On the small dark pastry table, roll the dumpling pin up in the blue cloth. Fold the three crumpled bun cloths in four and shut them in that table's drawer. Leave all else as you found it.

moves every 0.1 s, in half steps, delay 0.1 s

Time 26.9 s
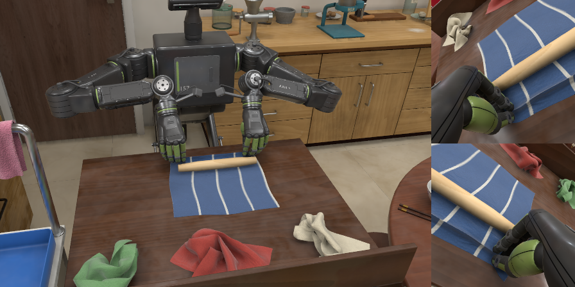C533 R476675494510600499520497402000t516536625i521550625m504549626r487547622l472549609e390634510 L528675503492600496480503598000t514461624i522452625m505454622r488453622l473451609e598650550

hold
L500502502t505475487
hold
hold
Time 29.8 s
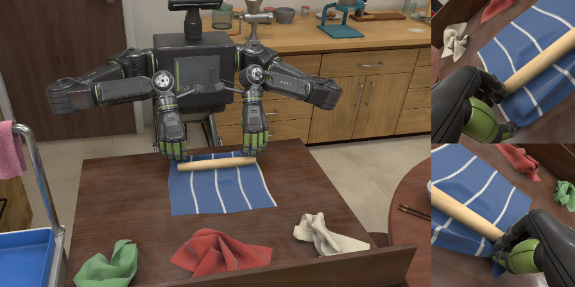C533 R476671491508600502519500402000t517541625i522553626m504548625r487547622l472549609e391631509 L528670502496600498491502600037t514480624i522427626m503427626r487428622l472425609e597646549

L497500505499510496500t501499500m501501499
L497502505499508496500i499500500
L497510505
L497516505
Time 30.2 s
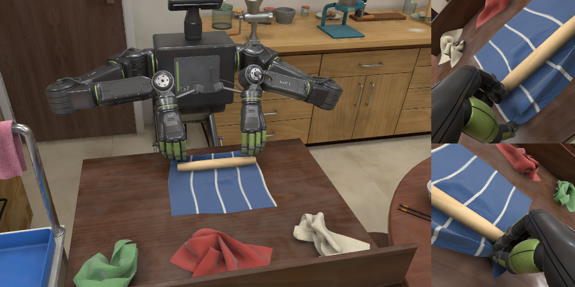C533 R476671491508600502519500402000t517541625i522553626m504548625r487547622l472549609e391631509 L527671503500600497497503600037t515479624i521427625m504428625r487428622l472425609e597646549

L499516504
L499512504
L499512504m500499501
hold
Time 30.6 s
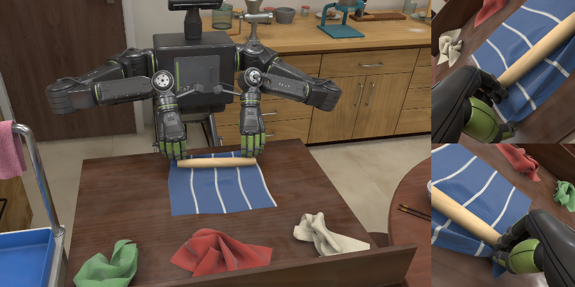C533 R476670491508600502519500402000t517541625i522553626m504548625r487547622l472549609e391631509 L527673504500600496498504600036t515479624i521427625m504429625r487428622l472425609e597648549

hold
L500496502
hold
hold
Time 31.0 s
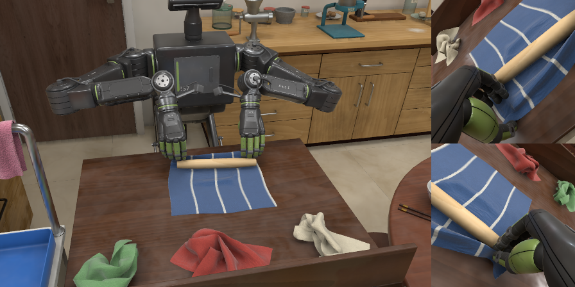C533 R476671491508600502519500402000t517541625i522553626m504548625r487547622l472549609e391631509 L527675504500600497498503600036t515479624i521427625m504428626r487428622l472425609e597649550

hold
L500500502t500500501
L500502502
L500504502
L500504502
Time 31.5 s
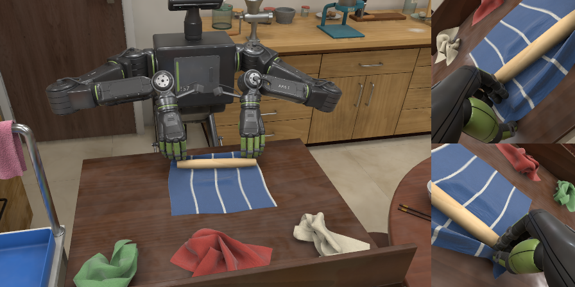C533 R476671491508600502519500402000t517541625i522553626m504548625r487547622l472549609e391631509 L527675504500600497498503600037t515479625i521427625m504428626r487428622l472425609e597649550

hold
hold
Lt501499500
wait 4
Lt501494500i500505500m500506500r500505500l500505500
L500504500504500499500
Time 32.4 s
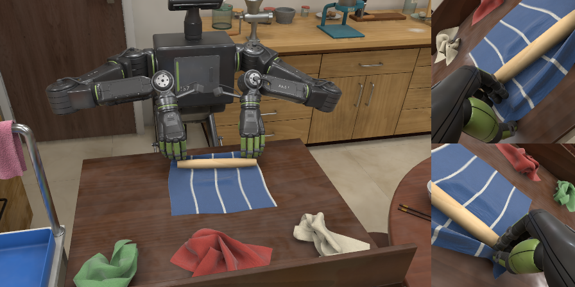C533 R476670491508600502519500402000t517541625i522553626m504548625r487547622l472549609e391631509 L527675504500600497498503600036t515479625i521427625m504428626r487428622l472425609e597649550

L500504498506500499500i500506500m500506500r500505500l500505500
Lt500493500i500506500m500506500r500505500l500505500
Lt500494500i500505500m500505500r500505500l500505500
L500504502t500495500i500506500m500505500r500505500l500505500
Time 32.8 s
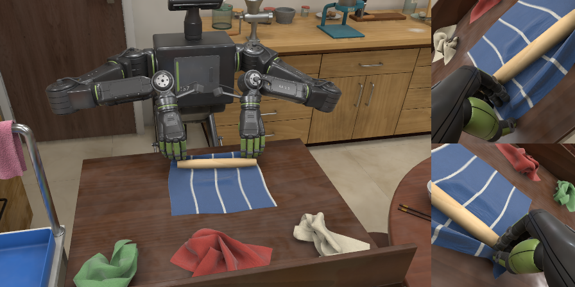C533 R476671491508600502519500402000t517541625i522553626m504548625r487547622l472549609e391631509 L527675503500600500498500600024t515473625i521434626m504435626r487434622l472431609e597649549

Lt500494500i500506500m500506500r500505500l500505500
L500504500t500493500i500506500m500506500r500505500l500505500
Lt500492499i500506499m500506499r500505500l500505500
Lt500491499i500507500m500506500r500505500l500506500
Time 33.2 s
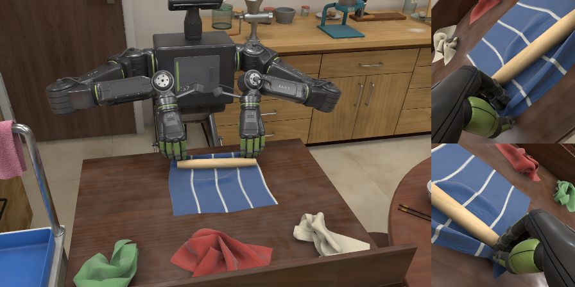C533 R476670491508600502519500402000t517541625i522553626m504548625r487547622l472549609e391631509 L526675503500600500498500600013t515470625i521441626m504442626r487440622l472438609e597649549

Lt500491499i500506500m500505500r500506500l500506500
L500504498t500492499i500506500m500505500r500506500l500506500
Lt500493499i500507498m500506499r500506500l501506500
Lt500491499r500506500l501506500
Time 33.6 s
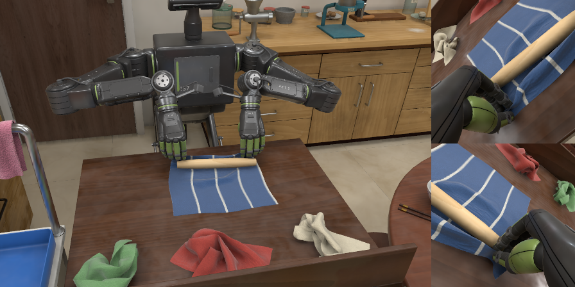C533 R476670491508600502519500402000t517541625i522553626m504548625r487547622l472549609e391631509 L527675503500600500498500600001t515464625i521447626m504448626r487447622l472445609e597649549

Lt500493498i500504499m500501499
L502504500t501488496i499507498m500503498
Lt501484495i499509497m500504498
hold
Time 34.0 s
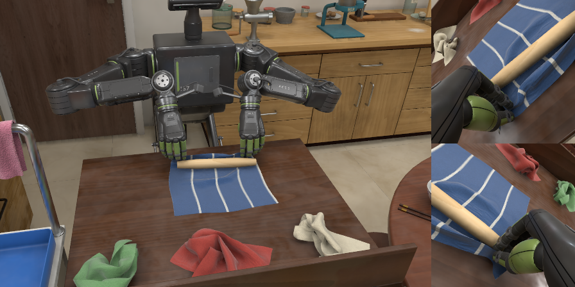C533 R476670491508600502519500402000t517541625i522553626m504548625r487547622l472549609e391631509 L527675502500600500498500600000t515464626i521449626m504449626r487453622l473451610e597649549

L500504500
hold
Li499508497
hold
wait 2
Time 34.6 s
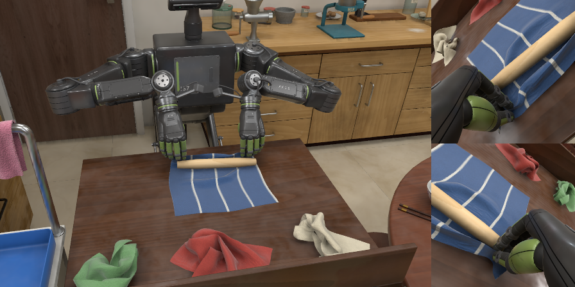C533 R476670491508600502519500402000t517541625i522553626m504548625r487547622l472549609e391631509 L526675502500600500498500600000t515464626i521449626m503450626r487453622l473451609e597649549

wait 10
L502498500
L502496498500498502500
L505490495499496504500
L505484495499494504500
L505478495499492504500
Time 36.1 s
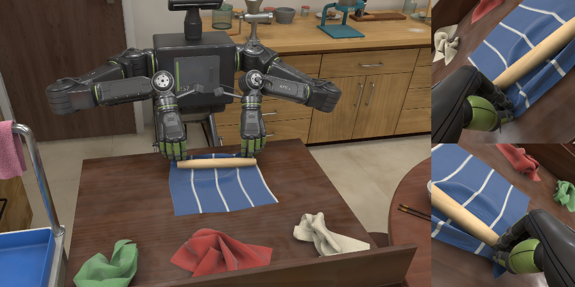C533 R476671490508600502519500402000t517541625i522553626m504548625r487547622l472549609e391631509 L527674501498600500496500600000t515463626i521449626m503449626r487453622l473451609e597648549

L503478496499494504500
L503484496501496504500
L502488498500496502500
hold
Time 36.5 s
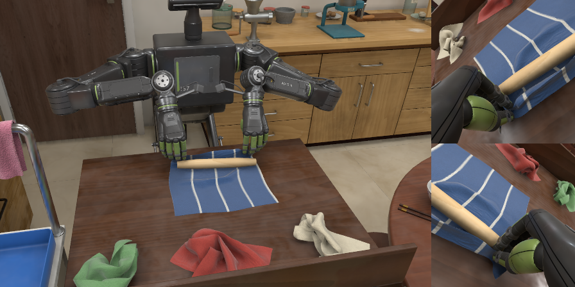C533 R476671491508600502519500402000t517541625i522553626m504548625r487547622l472549609e391631509 L528670500495600500492499600000t515463626i521449626m503449626r487453622l473451609e597647548

hold
hold
R500494502502500500500 L502494498502500502500
R500488500 L503490496
R500484498504498501500 L504486493504498503500
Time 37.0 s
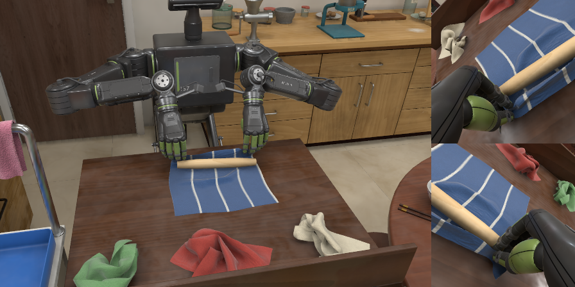C533 R476670491508600503519501402000t517541625i522553626m504548625r487547622l472549609e391631509 L528670500495600500491499600000t515463626i521449626m503449626r487453622l473451609e597647548

R501482496 L502486490504498503500
R502482490504500501500 L503486486504496503500
R503486484506500501500 L506486483505496503500
R506490479508500502500 L506488481505496503500
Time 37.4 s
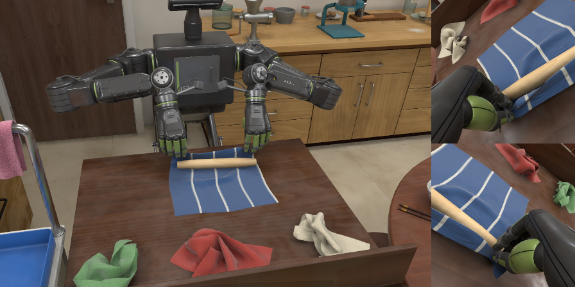C533 R476667489507600505520504402000t517541625i522553626m504548625r487547622l472549609e392630509 L529667498493600503489497599000t515463626i521449626m503449626r487453622l473451609e596645547

R507492477506500501500 L506490479505496503500
R505494476504500501500 L506494479504496503500
R503496476504500499500 L506496479504496501500
R505498476504500499500 L504496478504496501500
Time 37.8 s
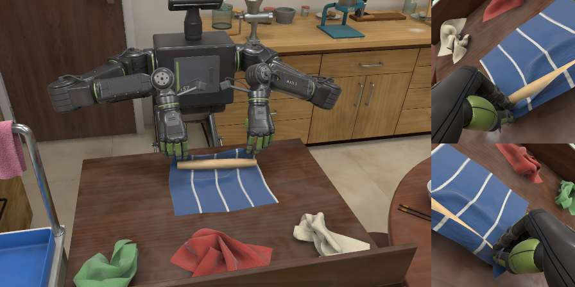C533 R478666484507599510520509402000t517541625i522553626m504548625r487547622l472549609e394629508 L530665493490599506487492599000t515463626i521449626m503449626r487453622l473451609e595645546

R504500478504500501500 L504498478505498503500
R504500478504500501500 L504500478505498503500
R504500478504500501500 L506500479504496501500
R505498476504502499500 L505498476504496501500
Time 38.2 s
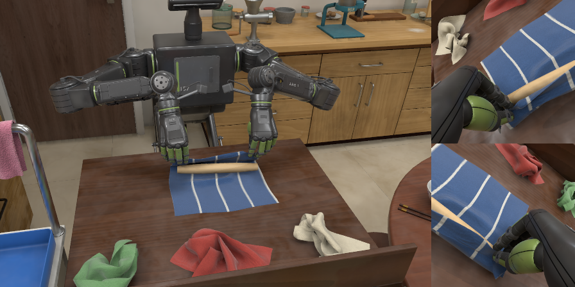C533 R479666479507599514520512403000t517541625i522553626m504548625r487547622l472549609e395629507 L531665488488599511485488598000t515463626i521449626m503449626r487453622l473451609e593644544

R504500478504502499500 L504498478504496501500
R504500480504500501500 L504500480504496503500
R504500482504500501500 L504502482504498503500
R503500484 L503500486502498500500
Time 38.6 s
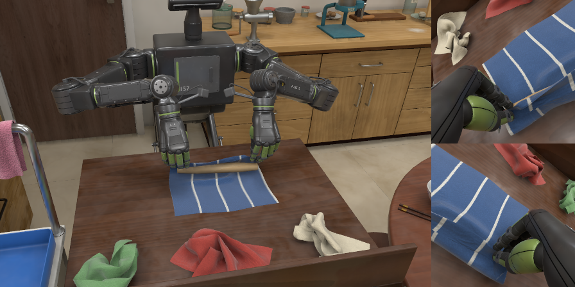C533 R479666474507598517519516403000t517541625i522553626m504548625r487547622l472549609e398630506 L532665483487598513482484597000t515463626i521449626m503449626r487453622l473451609e591644542

R502500490502500500500 L502500490502498500500
R501498496
L500498500
hold
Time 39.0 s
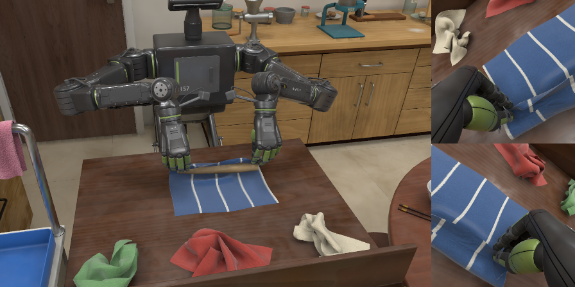C533 R480667472506598519519518403000t517541625i522553626m504548625r487547622l472549609e399630505 L532666481486598515481482597000t515463626i521449626m503449626r487453622l473451609e590644541

R500498502
hold
R500500498 L500498498502500500500
R501500494502500500500 L501500496
R502502490506500501500 L502502492504500501500
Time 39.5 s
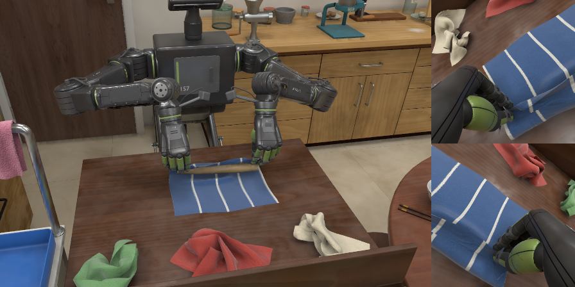C533 R480667471506598519519518403000t517541625i522553626m504548625r487547622l472549609e399630505 L532666480486598516481481596000t515463626i521449626m503449626r487453622l473451609e590644541

R503504486508500500500 L502504488506500499500
R504508482508500500500 L503506484508500500500
R504510482506500501500 L503510484508500502500
R503510484506500501500 L505512487506500501500
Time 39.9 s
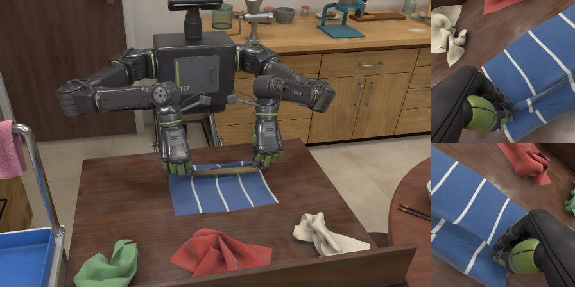C533 R481668468506597525519523405000t517541625i522553626m504548625r487547622l472549609e401630504 L533667477485597521481477595000t515463626i521449626m503449626r487453622l473451609e588644539

R503510486506500501500 L502514488504500501500
R502510490 L502510492504500501500
R501508494502500500500 L501508494
R500504498 L500504498
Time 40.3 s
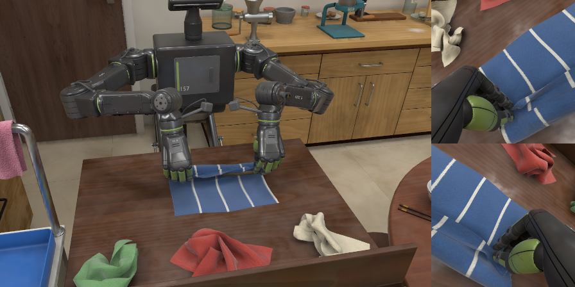C533 R481671465505596528519527406000t517541625i522553626m504548625r487547622l472549609e404631503 L533670475485596524481473594000t515463626i521449626m503449626r487453622l473451609e586644538

hold
L500498502500500500500
L502498502
hold
hold
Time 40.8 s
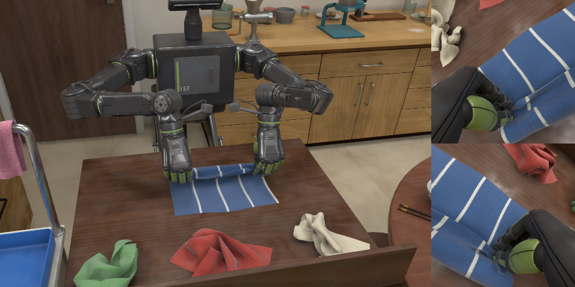C533 R481671465505596529519527406000t517541625i522553626m504548625r487547622l472549609e404632503 L533671475485596525481473594000t515463626i521449626m503449626r487453622l473451609e586645538

Rt501522490i498487495m500498498r500504500l499504501 Lt501489496i500503498m501500498r500496500l499496500
Rt499503497i499502499m500508500r500511501l499512501 Lt501500498i500494500m501492499r500488500l499491501
Rt498490500i499510500m500515501r500515501l500516500 Lt500507499i500488501m500488500r499484500l499484501
Rt498486500i499513500m500514501r501510500l501513499 Lt500509499i500486500m500489500r500488500l500489500
Rt499486501i500509499m500510500r500508499 Li500492499r500492500l501491499
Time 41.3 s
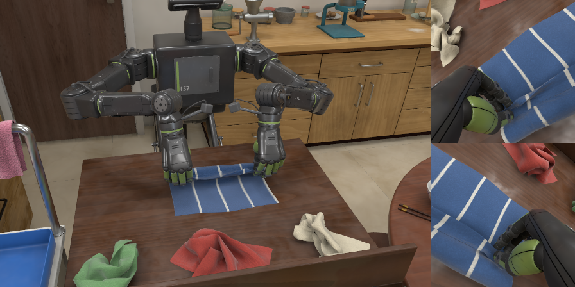C533 R481671465505596529519527406000t516541623i521557626m504556625r487557623l471559610e404632503 L534671475485596525481473594006t515463624i521443626m504442625r487443622l472442610e586645538

Rt500494500i500503499m500503500l501503500 Lt500503500i500497499
Rt500499500i500499499
Ri500499500
hold
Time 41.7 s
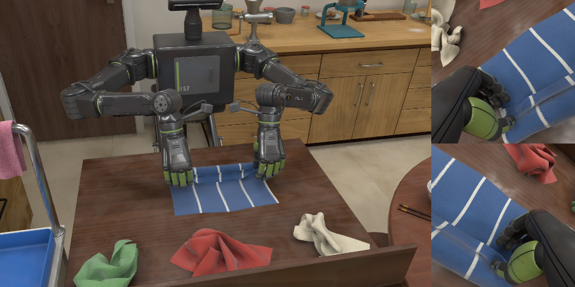C533 R481671465505596529519527406021t515529624i521565625m504565625r487565622l473567609e404632503 L534671475485596525481473594020t515471624i521435625m504435625r487435622l473434609e586645538

hold
hold
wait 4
R500488502 L498482502498500500500
R500478500498500502500 L498466500496500499500
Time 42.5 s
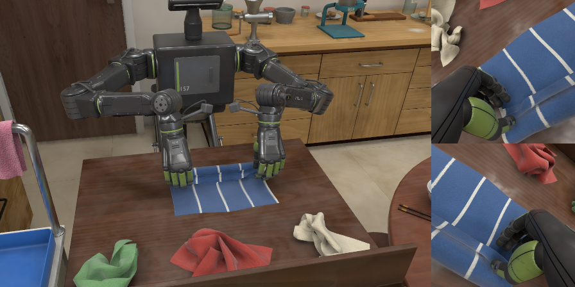C533 R481671465505596529519527406020t515529624i521564625m504564625r487565622l473567609e404632503 L534671475485596525481473594020t515471624i521435625m504435625r487435622l473433609e586645538

R500466500496500501500 L496458501492500498500e502476498
R496460499494500499500 L493462503486502497500
R491462496492496498500 L484468509480506496500
R481468494490492500500 L474474517477508493500
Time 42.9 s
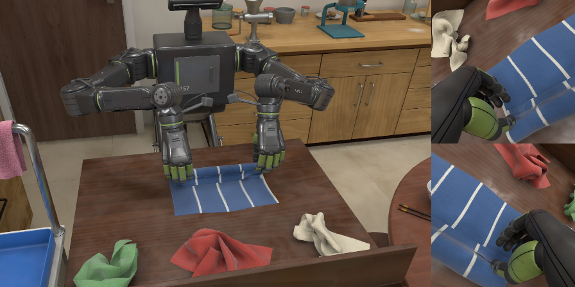C533 R481665464505596526519525405020t515529624i521564625m504564625r487565622l473567609e404629503 L533663474486597519481479596020t515471624i521435625m504435625r487435622l473433609e587641538

R467470491488490500500 L465478523475508493500
R453474489488490500500 L460482529475508493500
R446478487490488500500 L455488530475508493500
R444480487490488500500 L453492531475510493500
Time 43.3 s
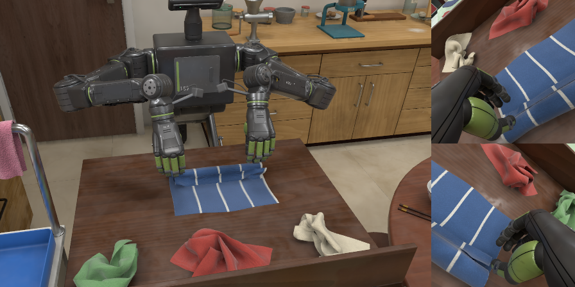C533 R475660462504598519525517405020t515529624i521564625m504564625r487565622l473567609e398627506 L526659478492600502487497599020t515471624i521435625m504435625r487435622l473433609e588640538

R447484489490490500500 L455496532476510495500
R449488490490490500500 L457498530476508495500
R451490488489490502500 L458502528475508495500
R451492490491490502500 L458506528475510495500
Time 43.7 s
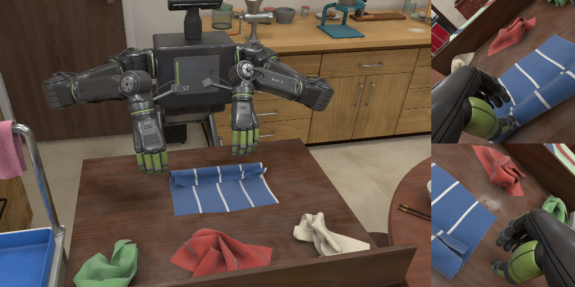C533 R463656459503599511533510406020t515529624i521564625m504564625r487565622l473567609e388627511 L517658483496599484493516598020t515471624i521435625m504435625r487435622l473433609e586642537

R453492490491490502500 L457510530474510497500
R453494490491492502500 L457514530474508497500e484512491
R455494491491492502500 L460516529478508498500
R459494492492492500500 L464516525480508496500
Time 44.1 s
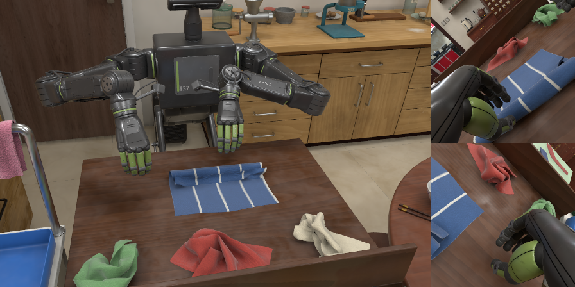C533 R452655456501600505540504408020t515529624i521564625m504564625r487565622l473567609e381628516 L508661488497594465500535594020t515471624i521435625m504435625r487435622l473433609e583644535

R471496494494494501500 L472514519484506497500
R478498496496496501500 L479510514488504500500
R490498498 L490506508
L499500506498502500500
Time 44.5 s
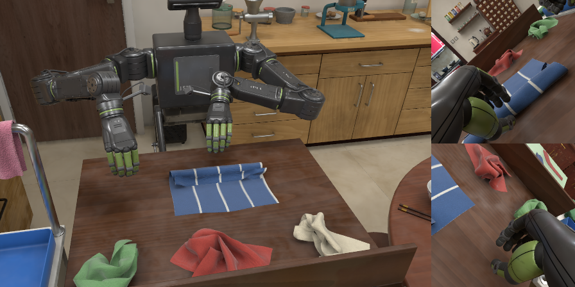C533 R445655454500600500544500410020t515529624i521564625m504564625r487565622l473567609e377629520 L501663492497589454505546589020t515471624i521435625m504435625r487435622l473433609e579648533

hold
hold
hold
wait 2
R504496503
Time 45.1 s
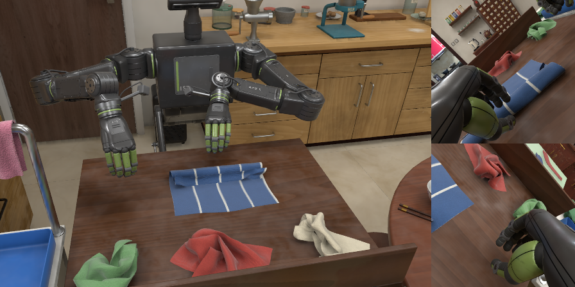C533 R445655454500600500544500410020t515529624i521564625m504564625r487565622l473567609e376629520 L500664492497588453506547588020t515471624i521435625m504435625r487435622l473433609e579648533

hold
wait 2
Lt504498500i500496501
Lt527487497i501477501m500488503r500495501l500499500
Lt546468485i503448492m499455503r498473503l496489500
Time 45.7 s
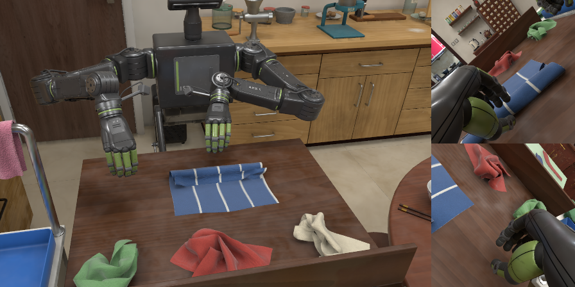C533 R445655454500600500544500410020t515529624i521564625m504564625r487565622l473567609e377629520 L500664492497588453506547588021t516470624i521434626m504435625r487435622l473433609e579648533

Lt545452469i505436478m500427488r497444493l493476497
Lt520445458i504453477m501432476r496434478l489458486
Lt495454462i502476483m501458474r498455478l490458478
Lt492475478i501491492m501484486r499480486l495471481
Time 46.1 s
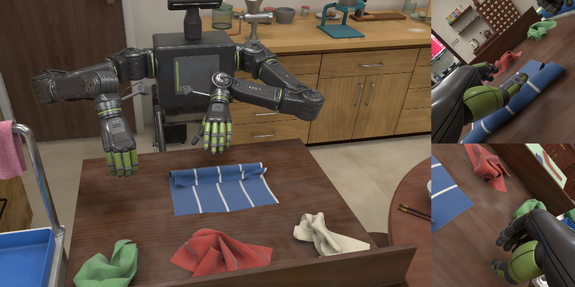C533 R445655454500600500544500410020t515529624i521564625m504564625r487565622l473567609e377629520 L500664492497588453506547588042t569423596i526369609m504364618r484380617l465407606e579648533

Li500493493m500494493r499491492
Lt494496498m500497497r499494494l500495495
L502502502t494498501i500497496
L500510502t495498500
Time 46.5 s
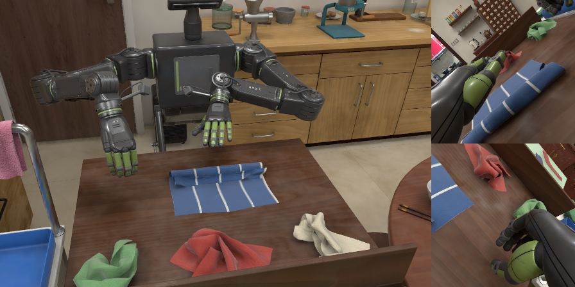C533 R445655454500600500544500410020t515529624i521564625m504564625r487565622l473567609e377629520 L500664492497588453506547588030t560398574i526357598m504347602r482357599l460378586e579648533

L500520502
L498528502
L498536502
L498542502e501522506
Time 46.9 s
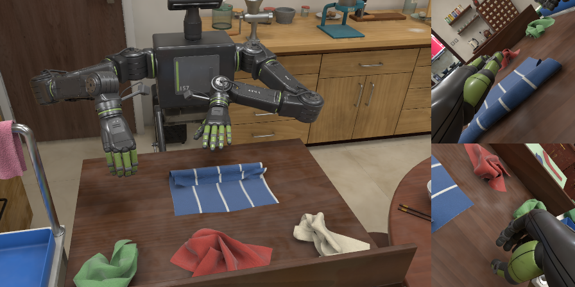C533 R445655454500600500544500410020t515529624i521564625m504564625r487565622l473567609e377629520 L500668492497588453506547588029t555396574i527357597m504346602r482355598l460377585e579651534

L500542502e501518506
L498538502
L498530502
L500524502
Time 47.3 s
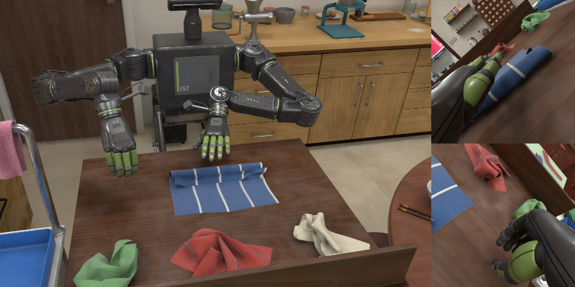C533 R445655454500600500544500410020t515529624i521564625m504564625r487565622l473567609e377630520 L499677492497588453506547588029t555396574i527357597m504346602r482355598l460377585e579655535

L500514502
hold
L502500502
hold
